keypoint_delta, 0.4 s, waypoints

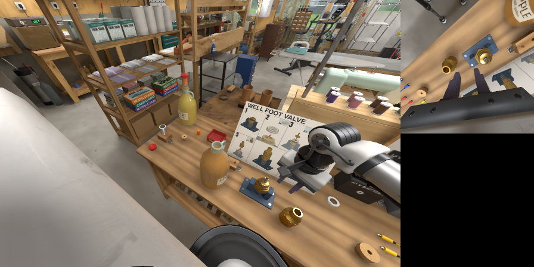R 291 437 201, 0 100 -1, -55 1 84, 31. Base. Camera 612, 0 70 72, 100 0 0

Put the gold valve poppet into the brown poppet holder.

R470495540486500498514500502 B500499500
